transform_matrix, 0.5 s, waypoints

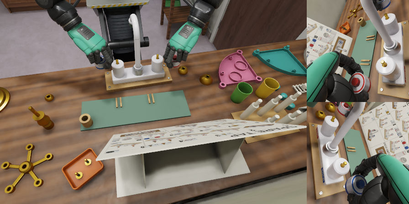R 419 -102 892, 0 -1 -100, 65 76 -1, 33, tips 15 22 124, 24 69 126, 6 71 125, -10 42 56, -22 41 51. L 453 154 890, 1 -1 -100, -57 82 -1, 34, tips 15 -21 125, 24 -70 126, 6 -71 125, -10 -42 56, -22 -42 51. Base. Camera 887 -40 1335, -52 15 -84, 22 98 5
right matrix: -0.762 0.648 -0.001 0.419 0.648 0.762 -0.010 -0.102 -0.006 -0.008 -1.000 0.892; gripper: 0.033; thumb: 0.015 0.022 0.124; index: 0.024 0.069 0.126; middle: 0.006 0.071 0.125; ring: -0.010 0.042 0.056; little: -0.022 0.041 0.051
left matrix: -0.823 -0.567 0.006 0.453 -0.567 0.823 -0.009 0.154 0.000 -0.011 -1.000 0.890; gripper: 0.034; thumb: 0.015 -0.021 0.125; index: 0.024 -0.070 0.126; middle: 0.006 -0.071 0.125; ring: -0.010 -0.042 0.056; little: -0.022 -0.042 0.051
base: 0.000 0.000 0.000

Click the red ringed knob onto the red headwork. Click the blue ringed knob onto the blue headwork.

right matrix: -0.748 0.663 -0.002 0.412 0.663 0.748 -0.011 -0.046 -0.006 -0.009 -1.000 0.912; gripper: 0.018; thumb: 0.016 0.035 0.121; index: 0.023 0.063 0.124; middle: 0.007 0.064 0.123; ring: -0.010 0.043 0.056; little: -0.021 0.041 0.052
left matrix: -0.799 -0.602 -0.003 0.409 -0.602 0.799 -0.014 0.105 0.011 -0.010 -1.000 0.908; gripper: 0.019; thumb: 0.016 -0.037 0.120; index: 0.023 -0.061 0.124; middle: 0.006 -0.063 0.123; ring: -0.011 -0.043 0.056
